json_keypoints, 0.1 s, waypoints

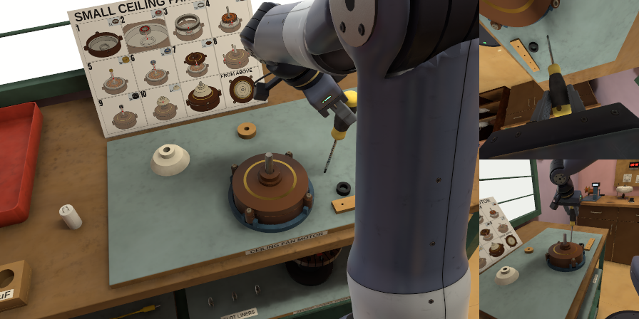R 411 -229 191, -19 -57 -80, 95 -32 0, 33. Base. Camera 22 190 674, 61 -31 -73, -53 -84 -8
{"arm": {"points": [433.3, -160.9, 287.2, 385.5, -220.5, 190.9, 435.8, -237.3, 190.9]}, "base": [0.0, 0.0, 0.000]}

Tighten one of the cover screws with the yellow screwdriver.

{"arm": {"points": [443.4, -129.4, 278.7, 392.9, -200.0, 192.1, 441.3, -216.2, 192.1]}, "base": [0.8, 0.7, 0.000]}
